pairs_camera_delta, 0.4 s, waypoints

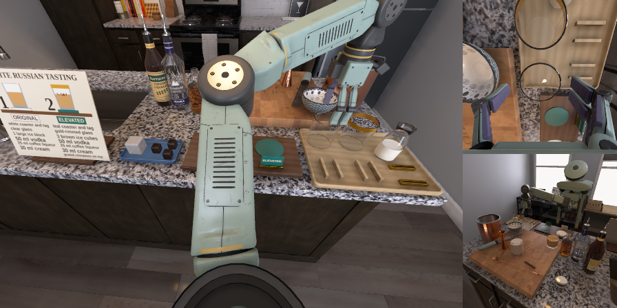R 298 -129 550, 0 71 71, -9 71 -70, 104. Base. Head 5 45. Camera 427, 0 -71 -71

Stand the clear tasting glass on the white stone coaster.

position x=+1 y=+30 z=+29 | base forward=+0 left=+0 turn_left=+0.0
